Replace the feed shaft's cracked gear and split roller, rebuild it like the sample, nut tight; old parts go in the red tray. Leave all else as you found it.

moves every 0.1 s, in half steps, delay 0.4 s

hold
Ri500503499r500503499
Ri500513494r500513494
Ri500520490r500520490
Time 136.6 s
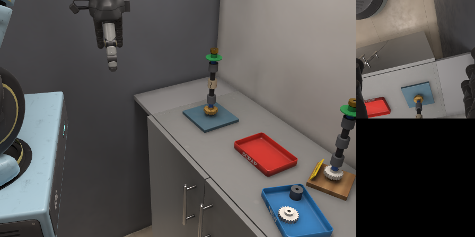C532 R453603513500600499480501598152t500408676i530590678m500590678r470590678e447458426

Ri500528482r500528482
Ri500522485r500522485
Ri500515489r500515489
Ri500508494r500508494
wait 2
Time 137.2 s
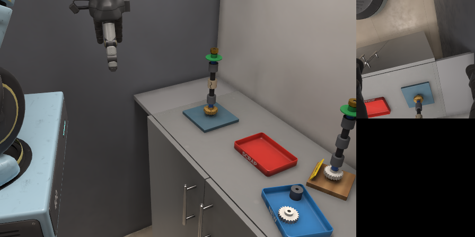C532 R453603513500600499480501598152t500407676i530613666m500590678r470613666e447458426

R510498502500512500500t500504500m500497500
R525496508503528500500t500507500m500493500
R546494514503550500500t500510500m500490500
R561494516501568502500t500511500m500489500
R569492520500580500500t500510499m500489499
R573492522500584500500t500508499m500489499
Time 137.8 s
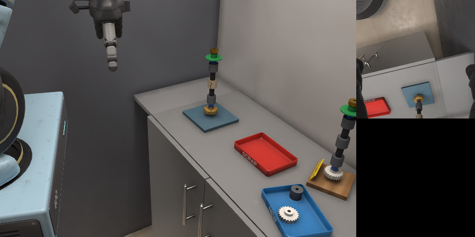C532 R454603513500600499483501598152t500408676i530624658m500590678r470624658e447458426

R571492521500584500500t500507499m500490499
R572492520500582500500t500506500m500490500
R573492522500582500500t500507500m500489500
R572492523500582500500t500508500m500488500
R571492521500582500500t500508500m500488500
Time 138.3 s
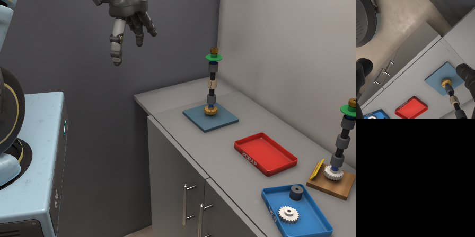C532 R468602518500600500540500592126t500423676i530624658m500572678r470624658e448460429

R572492520502582499500t500509500m500488500
R573492522502582499500t500509500m500488500
R573492522500582500500t500509500m500488500
R572492523500582500500t500509500m500488500
R571492521500582500500t500509500m500488500
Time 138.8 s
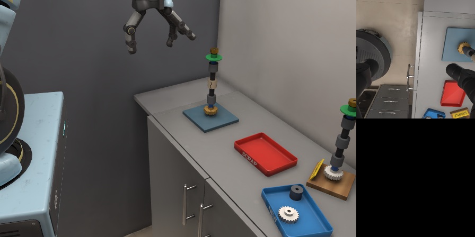C532 R486600524499600500591501542101t500432676i530624658m500556678r470624658e449465436

R571492521502582499500t500509500m500495500e500534537
R572492520502584499500t500510500m500495500
R573494522500584500500t500511500m500497500
R572492520500582500500t500512500
R573492522500582500500t500512500
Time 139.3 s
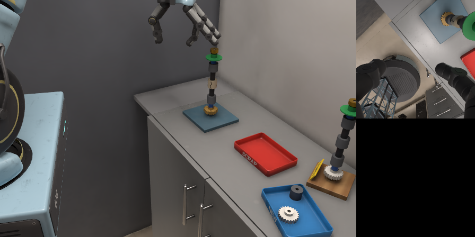C532 R502598529499600500598501479075t500443676i530624658m500541678r470624658e451472444

R571492521502582499500t500503499m500493499
R562494521502572499500t500513497i500498502m500478494r500498502
R550496515500556500500t500502500i500501499m500501500r500501499
R531496508500536500500t500505500i500501499m500499500r500501499
Rt500499501i500502498m500512503r500502498
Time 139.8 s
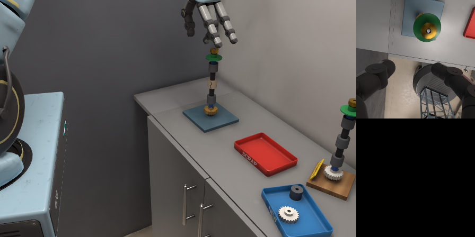C532 R520596534499600500559500419054t500457676i530624658m500534678r470624658e453482453

Rr500502498
hold
Ri500503497r500503497
hold
R502498499
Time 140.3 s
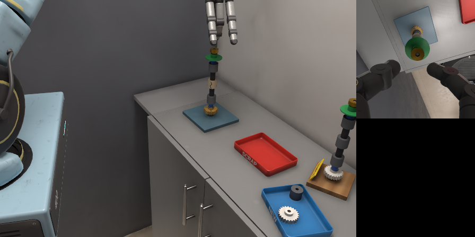C532 R533595538499600499513500401040t500465675i530623659m500527677r470623659e457489458

Re497506500
R502498499e496512498
Re496516495
Re498518491
Re498522491
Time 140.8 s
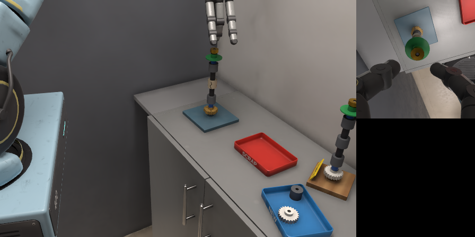C532 R533595538500600500513500401045t500464676i530622659m500533678r470622659e457489458

Re498526491
Re498528491
Re498530491
Re498532491
Re499532490
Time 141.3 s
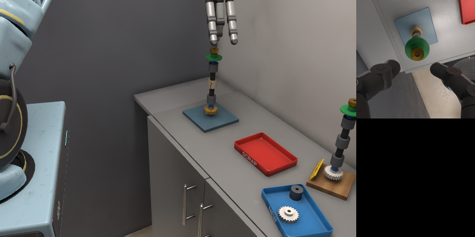C532 R533595538500600500513500401045t500464676i530622659m500533678r470622659e456493457

Re499532490
Re501532492
Re499534493
Re501534492
Re501536492
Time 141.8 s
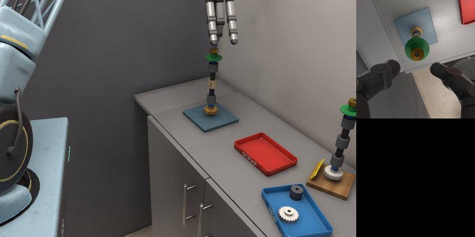C532 R533595538500600500513500401045t500464676i530622659m500533678r470622659e456501455

Re501536492
R499500498e500532494
Re502524496
R500500500
Re502510499
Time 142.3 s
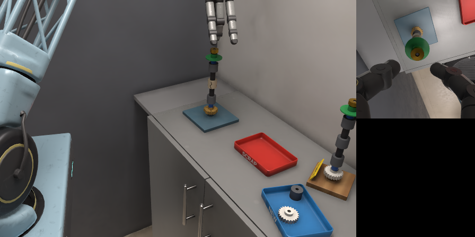C532 R533595538500600500513500401045t500464676i530622659m500533678r470622659e456509453

hold
hold
hold
hold
hold
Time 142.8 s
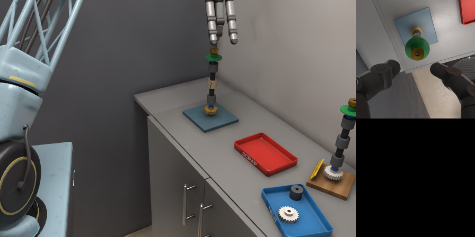C532 R533595538500600500513500401045t500464676i530622659m500533678r470622659e456514452

R502514499t500503500i500502498m500497500r500502498
R502530496t500504500m500496500
R503552495500502500500t500504500m500496500
R503562495t500504500i500503497m500496500r500503497
R503556497t500504500m500496500
R502542499t500504500m500496500
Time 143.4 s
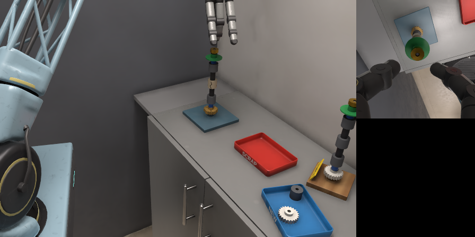C532 R533595538500600500513500401045t500465676i530622659m500533678r470622659e456515452

Rt500504500m500496500
R499508498t500504500m500496500
Rt500504500m500496500
Rt500504500m500496500
Rt500504500m500496500
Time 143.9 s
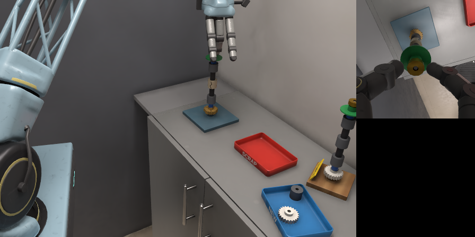C532 R533608538500600500512500401033t500470675i530621660m500526678r470621660e456517454

Rt500504500m500501500
Rt500504499i500503497m500493498r500503497
Rt500509497i500499501m500484494r500499501
Rt500514494i500495504m500476490r500495504
R502498499500494500500t500521490i500494505m500466483r500494505
R502498499500484500500t500528486i500493505m500458476r500493505
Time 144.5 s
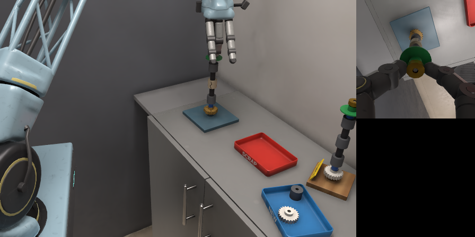C532 R533609538500600500512500401023t500476676i530621661m500522678r470621661e456517454

R502498499500472500500t500528486i500493505m500457475r500493505
R502498499500464500500t500529486i500494504m500456475r500494504
R500498500500458500500i500493504r500493505
R499496498502450499500i500493504r500493504
R499498498502444499500i500493504r500495503
R502498499500438500500i500493504r500499500
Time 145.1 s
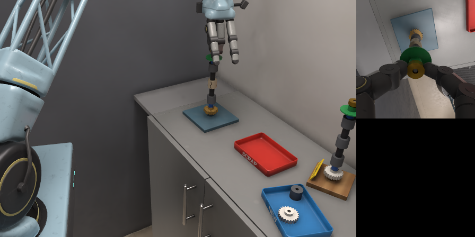C532 R533609538500600500525500403019t500478675i530611668m500520677r470611668e457517454

R502498499500434500500i500494503r500497501
R502498499500430500500
R500496497502444499500i500497501r500495503
R500498500500470500500i500497501r500494503
Ri500496501
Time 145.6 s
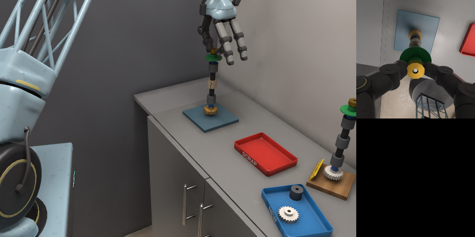C532 R533609538500600499565499424019t500478675i530602673m500520677r470605672e460515451

hold
hold
R500498497500464500500t500524489i500499501m500462480r500497501
R500498497500428500500t500519492i500499501m500470486
R502498499500406500500t500514495m500477491r500497501e518494484
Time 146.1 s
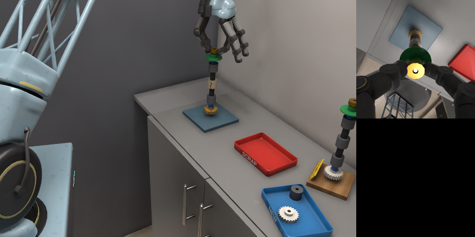C532 R533609538500600499586499448019t500478675i530596676m500520677r470598675e463515449

R500498500500406500500t500512496m500481493
R499498498500406500500t500510497m500484494
R500498497500406500500t500509498i500501500m500485495r500501500
R499498498500406500500t500508498m500487496
R499498498500406500500t500507498m500488496
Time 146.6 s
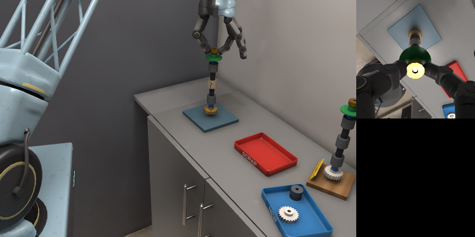C532 R533609538500600500600500493020t500477675i530594677m500520677r470594677e465514447

R499498498500404500500m500488496
R500500500500404500500t500506498m500488496
R502500499500406500500m500489496
R500498497500406500500
R499498498500406500500
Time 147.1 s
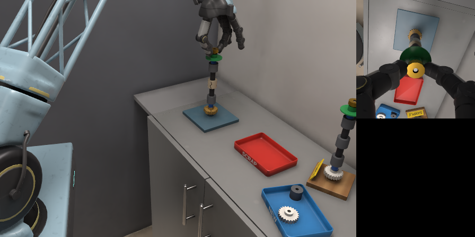C532 R533609538500600500573500568021t500477675i530595677m500521678r470595677e471513443

R499500498499406498500
R500500500499406498500m500489496e516504491
R500498497500406500500
R500498497500406500500t500505498
R500498497500406500500
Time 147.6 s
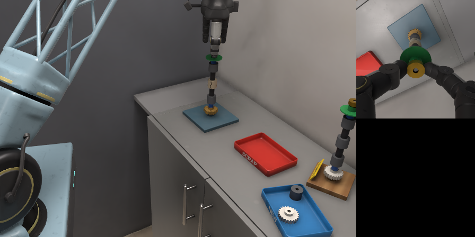C532 R533609538500600500507500600021t500477675i530595677m500521678r470595677e477512439

R500498500499406498500
R500498500499406498500
R500498497500406500500
R500498497500406500500
R502500499500406500500
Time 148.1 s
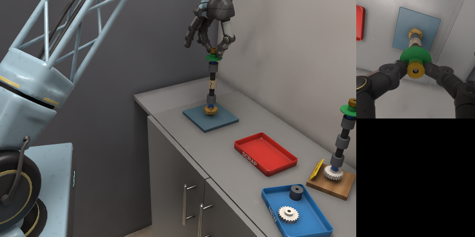C532 R533609538500600500426500568021t500476675i530595677m500521678r470595677e483513436

R500498500500406500500
R502498499500406500500
R502498499500412500500
R499498498502442499500
R500500500500476500500
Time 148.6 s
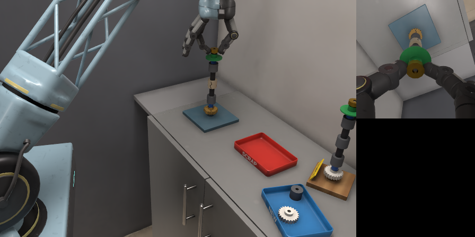C532 R533609538500600500400500492021t500476675i530595677m500521678r470595677e489515433

hold
R500500500
hold
Rt500503499m500495498
Rt500501500m500500501
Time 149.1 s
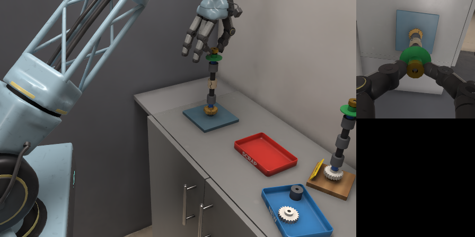C532 R533609537500600500416500445021t500476675i530595677m500521678r470595677e494517431

R502498499502508499500t500499500m500501500
R500498500502518499500
R499498498500538500500t500499500m500500499
R499500498500562500500t500498500m500501500
R502500499500582500500t500494500i500502499m500505500r500502499
R500498500500590500500t500493500i500516491m500507500r500516491
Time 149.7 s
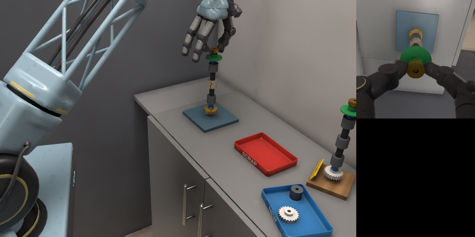C532 R534609538500600500414500448024t500475676i530595677m500523678r470595677e494517431

R500498500501590502500t500495500i500522487r500521488
R500498500501590502500t500498500i500522486m500503500r500520487
R500498497500590500500i500516489r500515489e472494516
R500500500498588501500t500501500i500510492m500499500r500511491
R498500501498588501500i500506495
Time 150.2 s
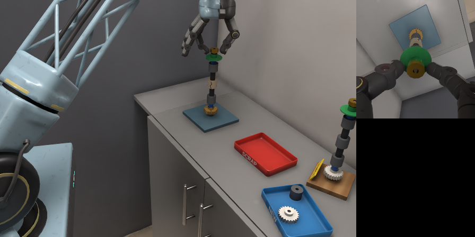C532 R533609538500600500400500506035t500470676i530602673m500527678r470602673e489515433

R500498500500590500500
R500498497500590500500i500502498r500502498
R499500498500588500500
R502500499500588500500
R500498500500590500500
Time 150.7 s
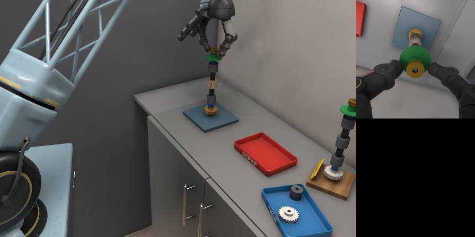C532 R533609538500600500433500575036t500469676i530623658m500529678r470623658e483514436

R499498498501590502500
R499500498501590502500
R499500498500588500500
R500498500500588500500
R500498500500588500500e471500519
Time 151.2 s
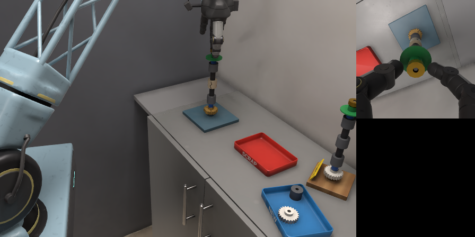C532 R533608538500600500505500600036t500469676i530625657m500528678r470624657e478513440

R502500499500590500500
R498500501500590500500
R500500500500590500500
R502498499500588500500
R499498498500588500500
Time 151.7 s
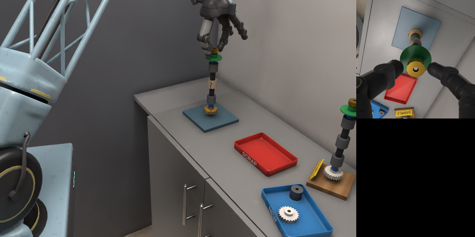C532 R534608537500600500574500567036t500469676i530625657m500528678r470624657e472513443

R499500498500588500500
R502500499500590500500
R500500500501590502500
R500498500500590500500
R500500500500588500500
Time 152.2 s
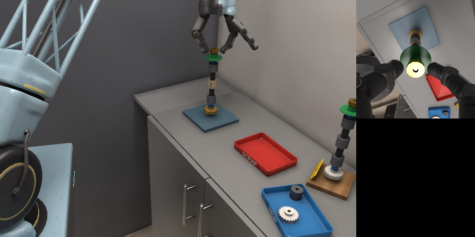C532 R533608538500600500600500496036t500469676i530625657m500528678r470624657e466513447

R500500500500588500500
R500500500500590500500
R502498499500590500500
R500498500500588500500e474510519
R500500497500588500500
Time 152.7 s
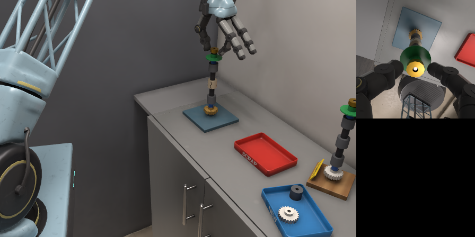C532 R533608537500600500573500432036t500469676i530625657m500528678r470624657e461515450

R499500498500570500500
R500500500500538500500
hold
hold
hold
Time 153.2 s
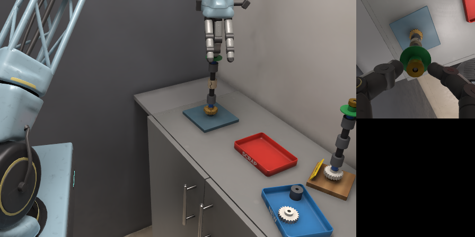C532 R533608537500600500497500400036t500469676i530625657m500528678r470624657e456517454

R500500497500508500500t500501500m500499500
R500500497500516500500t500505500m500495500
R499500498500520500500
R500500500500518500500m500495500
R502500499500514500500t500505500m500495500
Rm500495500
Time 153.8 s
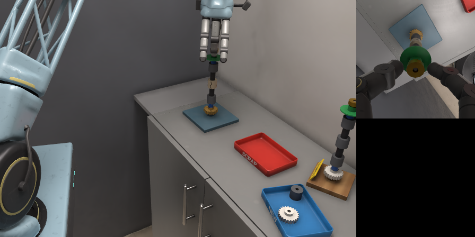C532 R533608537500600500486500401036t500469676i530625657m500528678r470624657e455518455

R502498499500492500500t500504500m500495500
R500498500500474500500t500501499m500498499
R500500500500446500500t500504499i500497503m500494498r500497503
R499500498500424500500t500506498i500493506m500490496r500493506
R499498498500410500500r500493506
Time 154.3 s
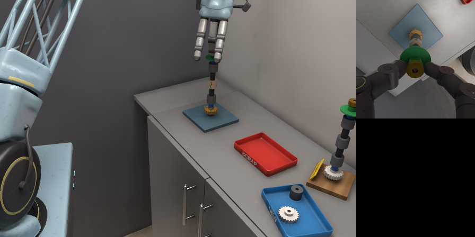C532 R533609537500600500473500404024t500475676i530625657m500522678r470624657e454518456

R499498498500408500500t500507498i500492506m500489497r500492506
R499498498500408500500i500492506m500490497r500492506
R499498498500408500500i500492506r500492506
R499498498500408500500i500492505r500492505
R499498498500408500500i500492505r500492505e517494486
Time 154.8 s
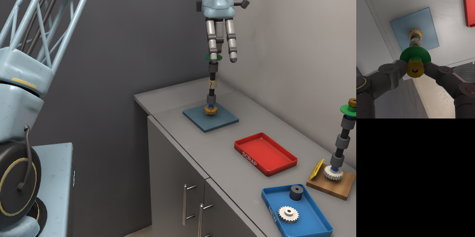C532 R533609537500600500513500401022t500476676i530621660m500521678r470621660e457516453

R499498498500408500500i500492505r500492505
R499498498500408500500i500492505r500492505
R499498498500408500500i500492504r500492505
R500498497500408500500
R499498498500406500500
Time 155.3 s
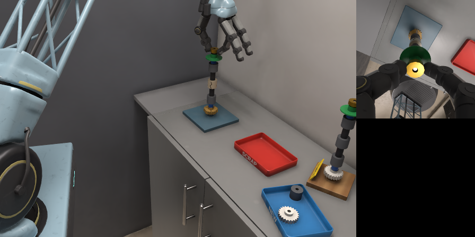C532 R533608537500600500581500441021t500476676i530609669m500521678r470609669e463514449

R500498497500406500500i500496502
R500498497500408500500
R500498497500408500500
R500498497500408500500
R499498498500408500500
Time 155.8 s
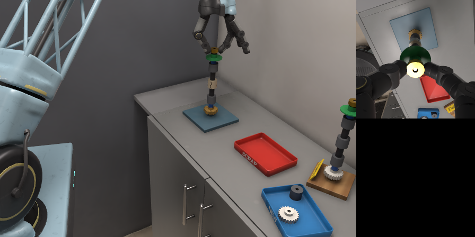C532 R533608538500600500597500525021t500476676i530598675m500521678r470598675e468513445

R499498498500408500500
R500498497500408500500e517500489
R500498497500408500500
R500498497500408500500
R500498497499408498500
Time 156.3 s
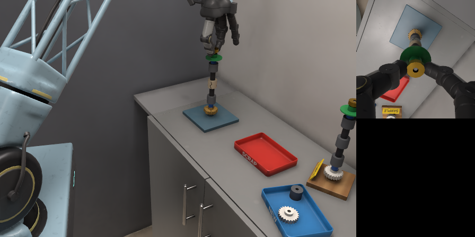C532 R533608538500600500549500587021t500477676i530595676m500521678r470598676e474512441

R500498497499408498500
R499498498500408500500
R502498499500408500500
R499498498500408500500
R499498498499408498500
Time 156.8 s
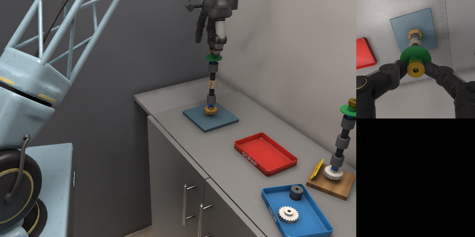C532 R533608538500600500479500598021t500477676i530595677m500521678r470598676e479513438

R500498497500408500500
R500498497500408500500
R502498499500408500500
R500498500500408500500
R499498498500408500500
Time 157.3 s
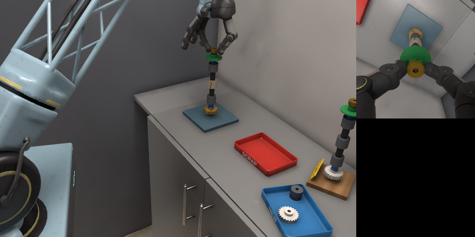C532 R533608537500600500415500553021t500477676i530595677m500521678r470598676e485514435

R499498498502414499500
R499498498502442499500
hold
hold
hold
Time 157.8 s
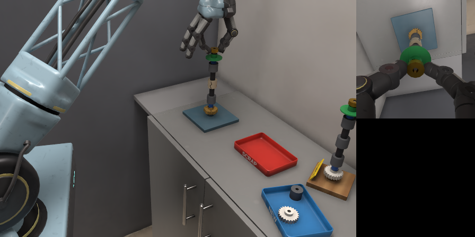C532 R533608538500600500403500476021t500476676i530595677m500521678r470598676e492516432

hold
Rt500505498m500492497
R499498498500504500500t500502499m500497499
R500498500500512500500t500499500m500501500
R500498500500526500500
R502498499500550500500t500499500m500501500
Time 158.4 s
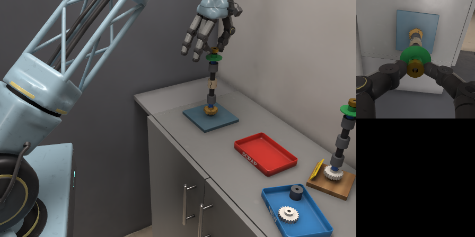C532 R533608537500600500416500445021t500476676i530595677m500521678r470598676e493516431

R500500497500574500500t500499500m500501500
R499500498500588500500t500497500m500503500
R498500501500590500500t500493500i500510495m500507500r500509495
R500498500500590500500t500493500i500517491r500515491
R502498499501590502500t500496500i500521487m500504500r500520487e472492516
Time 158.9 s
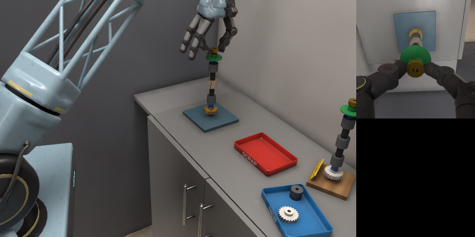C532 R533608537500600500405500468025t500474676i530595677m500523679r470598676e492516431

R502498499501590502500t500499500i500519487r500517487
R500500500500590500500t500501500r500511491
R499500498498590501500i500509493r500507494
R499500498500590500500r500505496
R500498500500590500500i500503497
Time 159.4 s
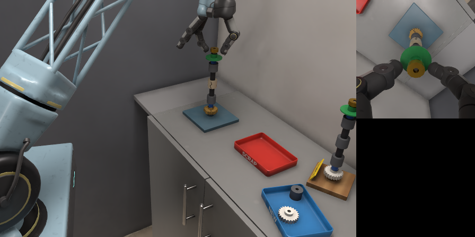C532 R533608537500600500410500544038t500468676i530612667m500529679r470614666e486514434

R500498500500590500500
R500500500501590502500i500502498
R500500497501590502500i500504497
R500500497500590500500
R500500500500590500500i500502498
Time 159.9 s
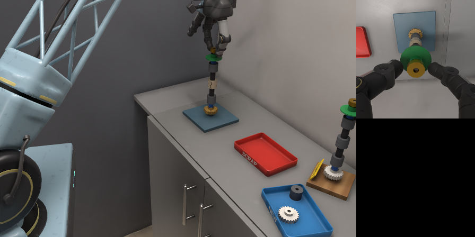C532 R533608538500600500468500595037t500469676i530623659m500529679r470624657e480513438

R500500500500590500500
R500498500500590500500
R502498499500590500500
R498500501501588502500
R500500497501590502500
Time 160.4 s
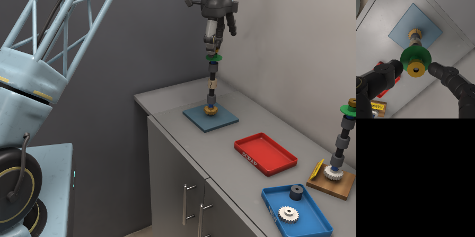C532 R533608537500600500545500590037t500469676i530625657m500529679r470624657e474512441

R500500497500590500500
R500500500500590500500
R498500501500588500500e473506520
R500498500500590500500
R499498498500590500500
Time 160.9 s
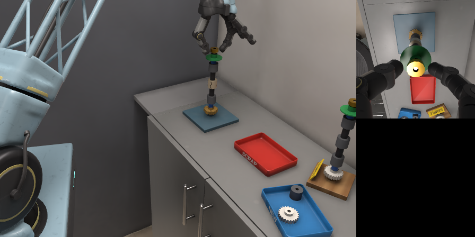C532 R533608537500600500595500532037t500469676i530625657m500529679r470624657e469513444

R500500500500590500500
R502500499500590500500
R500500500500590500500
R500500500501590502500
R502500499500590500500
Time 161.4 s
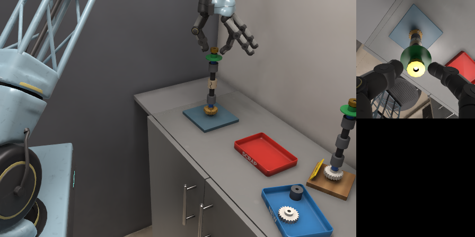C532 R533608537500600500590500455037t500469676i530625657m500529679r470624657e463514448

R502500499500590500500
R499500498500588500500
R499500498500584500500
R502498499500554500500
R500500500500522500500
